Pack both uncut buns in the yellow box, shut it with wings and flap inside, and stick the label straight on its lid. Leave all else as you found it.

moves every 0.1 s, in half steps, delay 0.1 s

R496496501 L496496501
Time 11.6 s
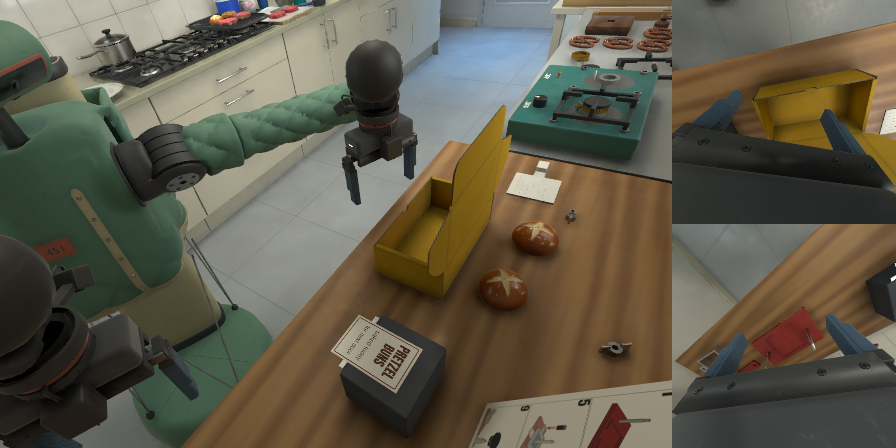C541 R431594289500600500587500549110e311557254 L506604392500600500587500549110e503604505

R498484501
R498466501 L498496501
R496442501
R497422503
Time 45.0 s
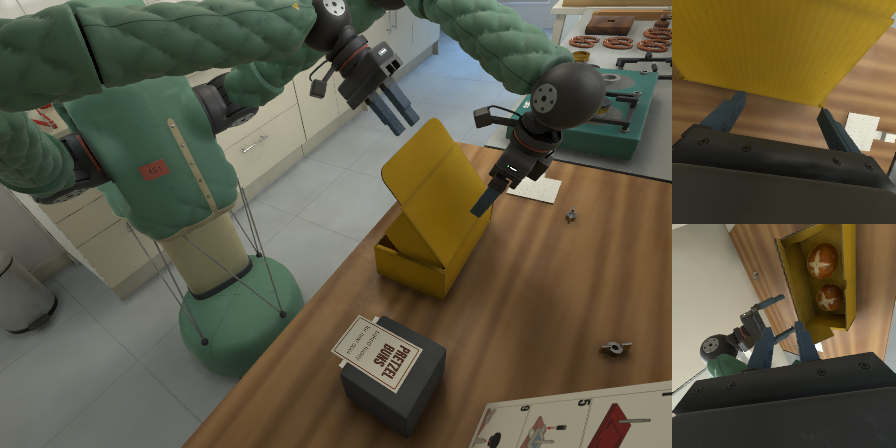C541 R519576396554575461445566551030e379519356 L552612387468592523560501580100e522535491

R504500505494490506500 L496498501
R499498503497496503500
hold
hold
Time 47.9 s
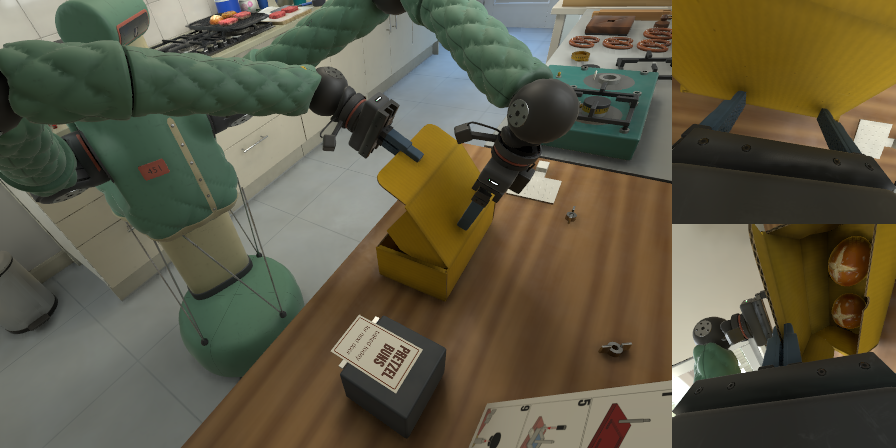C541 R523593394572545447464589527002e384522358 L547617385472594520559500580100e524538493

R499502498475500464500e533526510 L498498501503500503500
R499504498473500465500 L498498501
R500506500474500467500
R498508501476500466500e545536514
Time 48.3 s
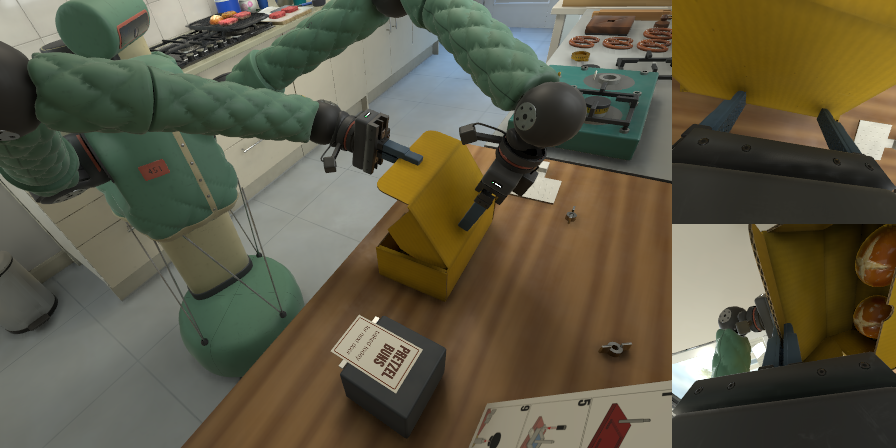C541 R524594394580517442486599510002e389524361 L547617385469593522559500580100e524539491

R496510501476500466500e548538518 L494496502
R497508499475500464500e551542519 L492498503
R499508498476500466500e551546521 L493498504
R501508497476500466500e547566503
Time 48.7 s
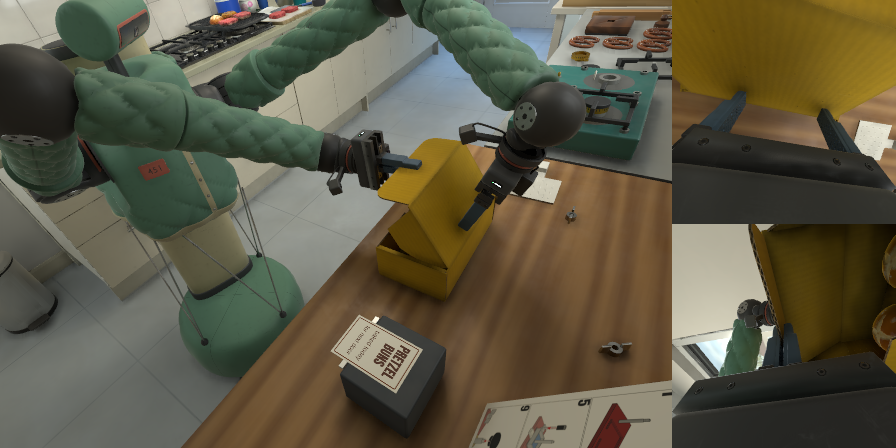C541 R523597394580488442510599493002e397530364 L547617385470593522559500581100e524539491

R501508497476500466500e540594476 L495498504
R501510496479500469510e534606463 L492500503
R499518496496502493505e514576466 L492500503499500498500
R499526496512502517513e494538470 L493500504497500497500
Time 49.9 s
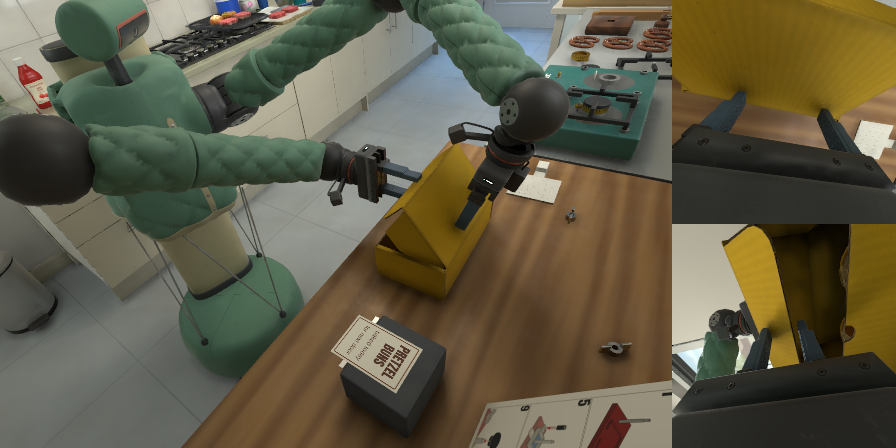C541 R523608394581507441495600504037e396545352 L546618386475595518559501581100e524537496

R491518503525500536500e488498489 L492500503496500493500
R489516506527500535504e490502489 L493502504496502493500
R487518506527500535500e492506488 L493502504496502493500
R486516509527500535500e492508488 L493502504496500493500
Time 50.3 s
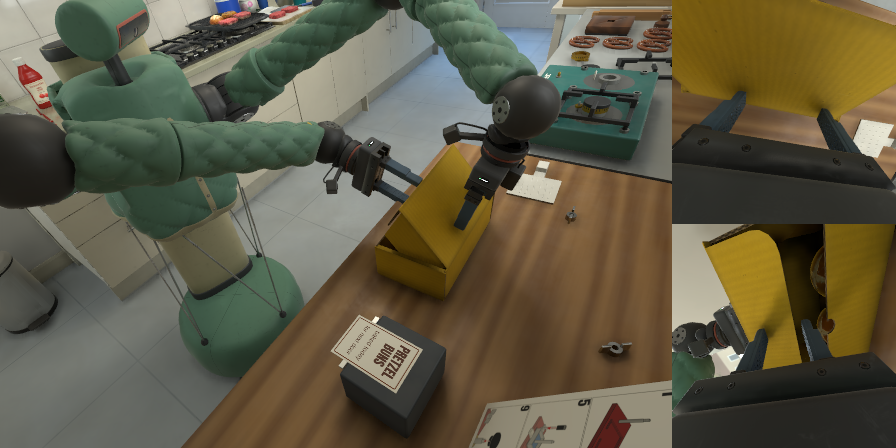C541 R521612395576535445472594520048e392543350 L546618386479597515559501581100e524536498

R484516510527500535500e494512489 L493502504496500493500
R486512509525500532500e499514492 L491502505496500493500
R491508505518500521500 L493502504
hold
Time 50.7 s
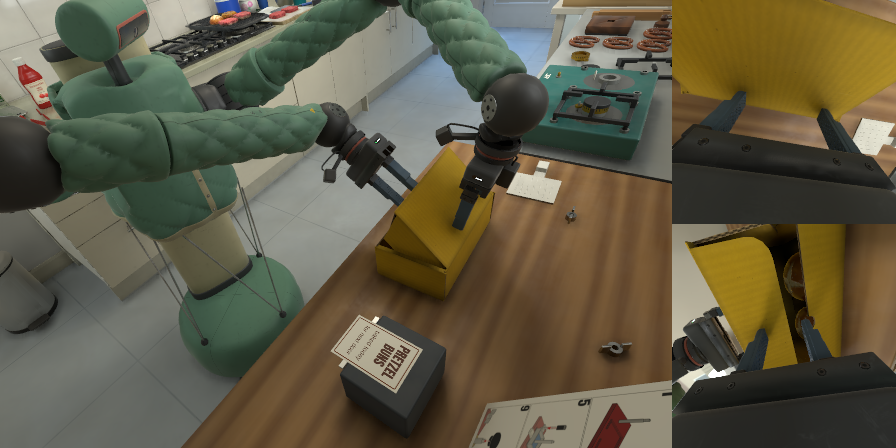C541 R519616397565559452452580535048e390543348 L545618387484598511559501581100e524535501

hold
hold
R492510503503498503500 L492504503499500496500
R485522507504498505500 L489506506495498491500
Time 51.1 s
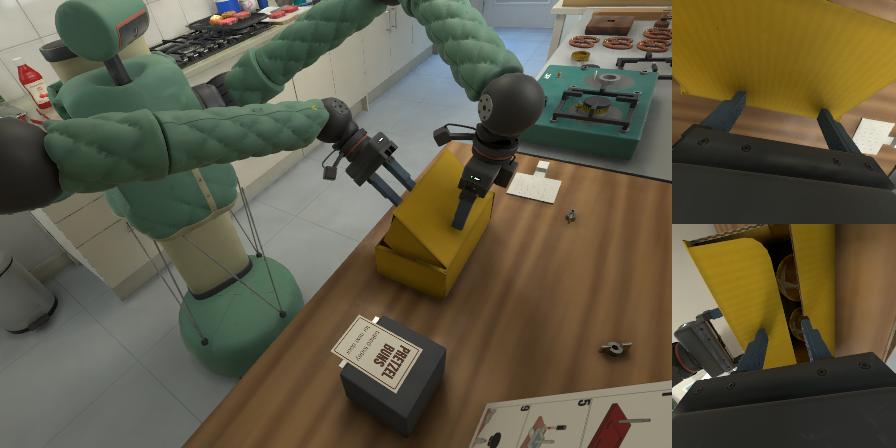C541 R518616397562563454449577537048e389543348 L545619387484598511559501581100e524535501

R484530508504496505500 L487508506492498490500
R484530510504496505500 L488510508492498490500
R484530510 L489510506494498489500
R482522510 L489510506495498491500
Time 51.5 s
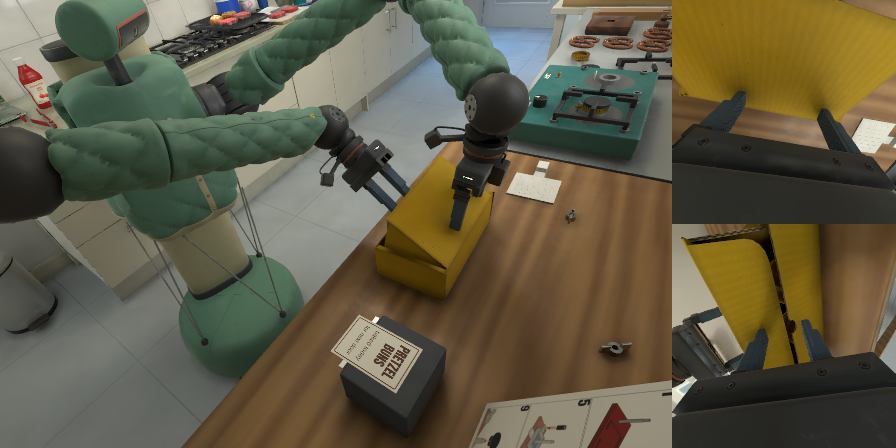C541 R516621399562565456447576537047e389546346 L544620387490599507558500581100e523533505

R477500514 L491508505496498495500
R469476515502500499479 L493504504
R460466499499500498500e475482489 L488488508
R453472474496500493500e461484479 L479472513
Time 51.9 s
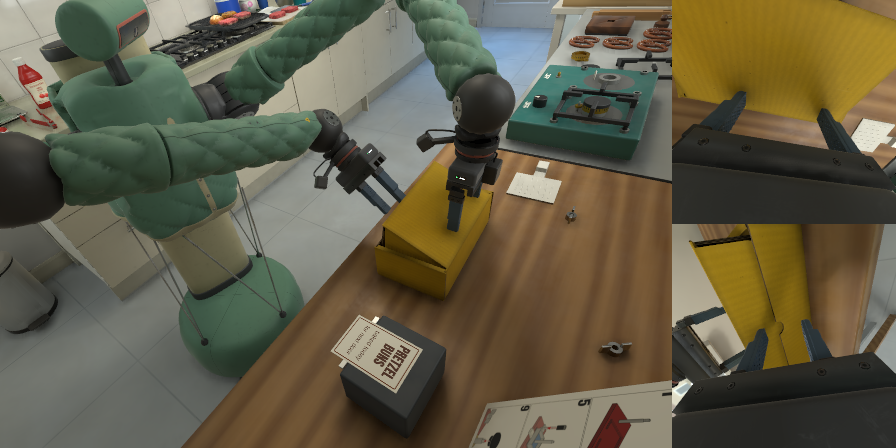C541 R512623401561566457446575538048e388546345 L543621388496600503557500582100e523532507

R449482443492500488500e447494463 L460460526
R448488420491502486500e437506451 L446462535
R446492408489502485500e432512447 L448484534499500498500
R447494406489502485500e428516448 L462508525499500498500
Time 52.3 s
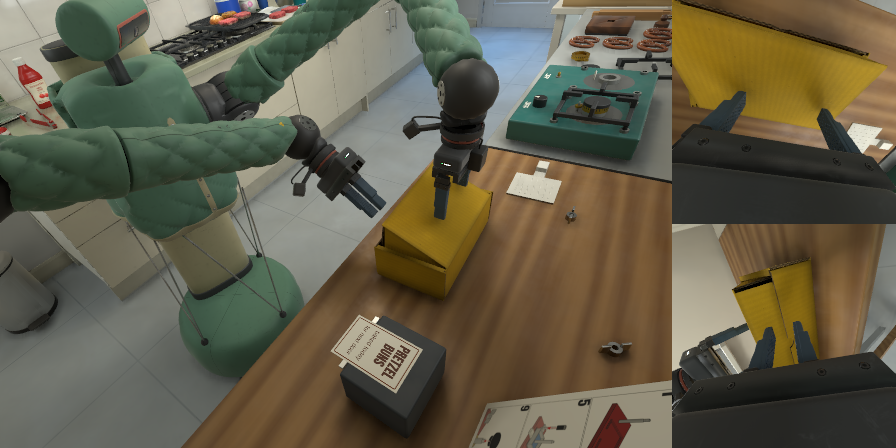C541 R502619391566559454452581534026e377542338 L536615393496600503557500582100e521529514

R449494405489502485500e427520451 L477522514496500495500
R449494405489502485500e425522453 L486524509496500493500
R448492408488502483500e423524454 L490528508496500495500
R447492410488502483500e425526458 L491530505
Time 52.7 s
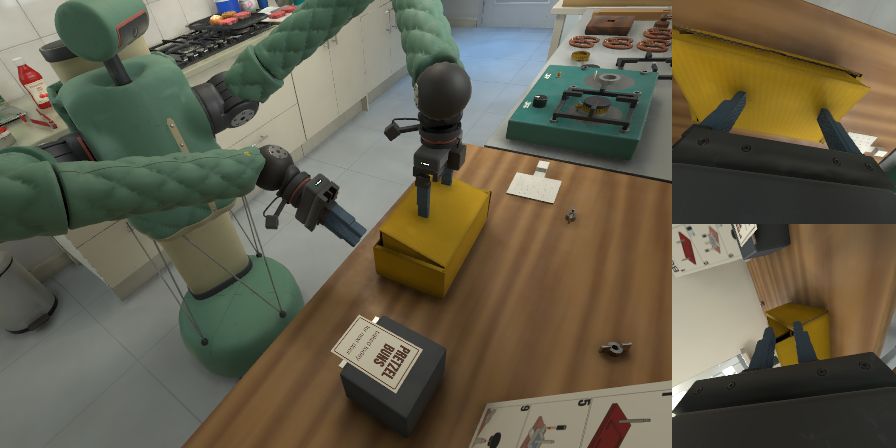C541 R491618371571547448462588528026e360544328 L531618396499600501557500582100e521529518

R446492408488502483500e421532459 L493530504
R446492408488502483500e420534462 L496524501
R449492412489504485500e425534466 L496514501
R455492422489502487500e434534472
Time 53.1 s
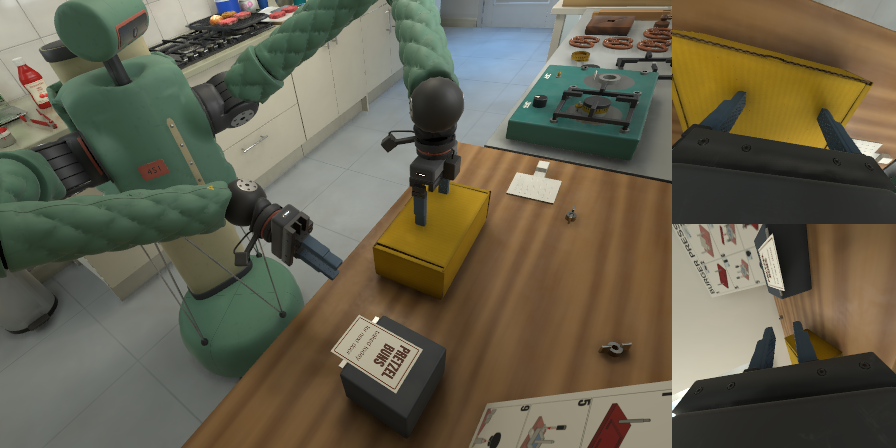C541 R481617352576534444473594520026e342549319 L530624397500600500557500582100e522531518

R464494438492502490500e448530477 L498482501
R473494456495502491500e463526483 L503460495500500500460
R485494480e487516492 L516440478500500500460
R494498494497500499500 L527438461500500500460
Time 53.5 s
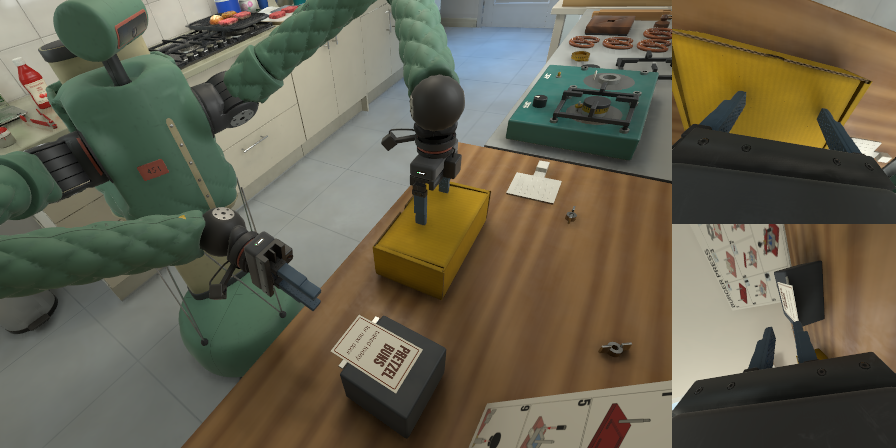C541 R473616339577525441481597515026e329553315 L531621396500600500557500582100e522530519

L537440447500500500460
L537452446500500500465
L529464454
L519472468
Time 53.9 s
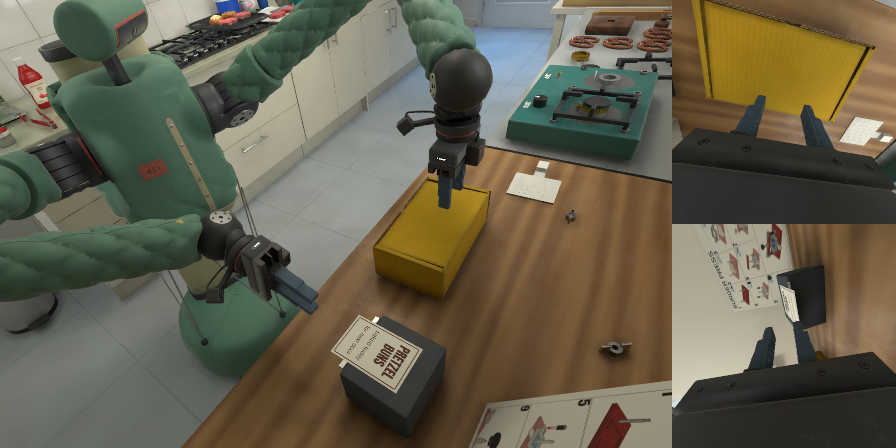C541 R473616338577524441481597514026e328554315 L537611388500600500557500582050e520527510

L508482487
L501490497
hold
hold
